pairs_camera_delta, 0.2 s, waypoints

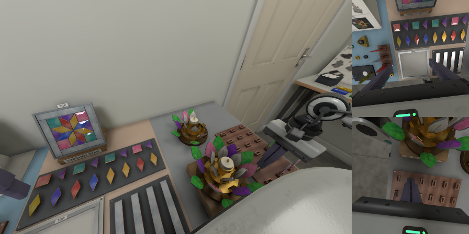R 327 176 441, -16 78 60, -40 -61 69, 2. L -366 165 206, 0 75 66, 90 -29 34, 128. Base. Camera 478, 0 -75 -66

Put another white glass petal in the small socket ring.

R: position x=+0 y=-4 z=-3 grip=-2 | L: position x=+0 y=+0 z=+0 | base forward=+0 left=+0 turn_left=+0.0
